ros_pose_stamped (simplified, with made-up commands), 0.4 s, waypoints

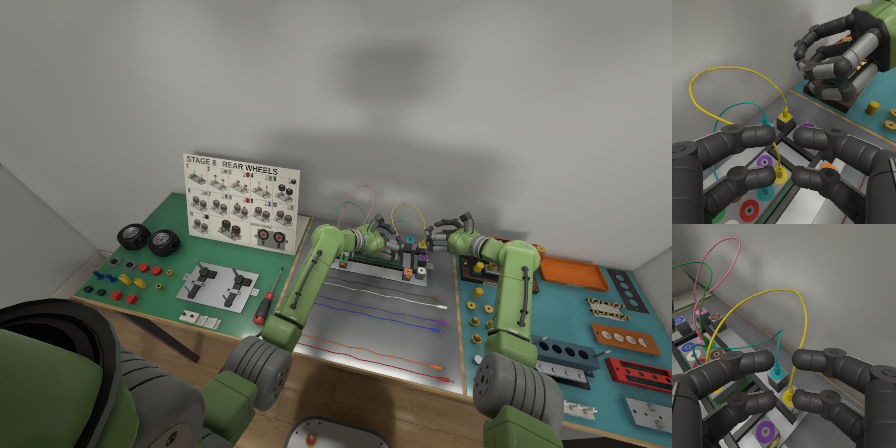R 697 -171 997, 63 61 -48, 70 -72 0, 12, tips 18 -14 130, 18 14 131, -18 14 131, -18 -14 130. L 635 -57 999, 54 -69 -47, -79 -62 0, 12, tips 18 14 130, 18 -14 130, -18 -14 130, -18 14 131. Base. Camera 114 15 1631, 65 14 -75, 21 -98 0
right_pose: {position: {x: 0.6967, y: -0.1708, z: 0.9968}, orientation: {x: -0.796, y: -0.324, z: -0.474, w: 0.192}}
right_gripper: {position: 0.0124}
right_thumb: {thumb_x: 0.0182, thumb_y: -0.0142, thumb_z: 0.1304}
right_index: {index_x: 0.0184, index_y: 0.0142, index_z: 0.1306}
right_middle: {middle_x: -0.0184, middle_y: 0.0140, middle_z: 0.1305}
right_ring: {ring_x: -0.0184, ring_y: -0.0144, ring_z: 0.1303}
left_pose: {position: {x: 0.6353, y: -0.0569, z: 0.9992}, orientation: {x: 0.770, y: -0.376, z: 0.463, w: 0.225}}
left_gripper: {position: 0.0123}
left_thumb: {thumb_x: 0.0180, thumb_y: 0.0139, thumb_z: 0.1303}
left_index: {index_x: 0.0184, index_y: -0.0144, index_z: 0.1305}
left_middle: {middle_x: -0.0184, middle_y: -0.0139, middle_z: 0.1303}
left_ring: {ring_x: -0.0184, ring_y: 0.0142, ring_z: 0.1307}
base: {forward: 0.0000, left: 0.0000, turn_left: 0.000}

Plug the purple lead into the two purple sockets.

right_pose: {position: {x: 0.6337, y: -0.1790, z: 1.0273}, orientation: {x: -0.807, y: -0.398, z: -0.400, w: 0.175}}
right_gripper: {position: 0.0122}
right_thumb: {thumb_x: 0.0182, thumb_y: -0.0142, thumb_z: 0.1309}
right_index: {index_x: 0.0184, index_y: 0.0138, index_z: 0.1306}
right_middle: {middle_x: -0.0184, middle_y: 0.0142, middle_z: 0.1306}
right_ring: {ring_x: -0.0184, ring_y: -0.0149, ring_z: 0.1304}
left_pose: {position: {x: 0.5755, y: -0.0174, z: 1.0290}, orientation: {x: 0.779, y: -0.443, z: 0.394, w: 0.205}}
left_gripper: {position: 0.0120}
left_thumb: {thumb_x: 0.0180, thumb_y: 0.0139, thumb_z: 0.1305}
left_index: {index_x: 0.0184, index_y: -0.0149, index_z: 0.1305}
left_middle: {middle_x: -0.0184, middle_y: -0.0145, middle_z: 0.1303}
left_ring: {ring_x: -0.0184, ring_y: 0.0147, ring_z: 0.1305}
base: {forward: -0.0002, left: -0.0001, turn_left: 0.000}
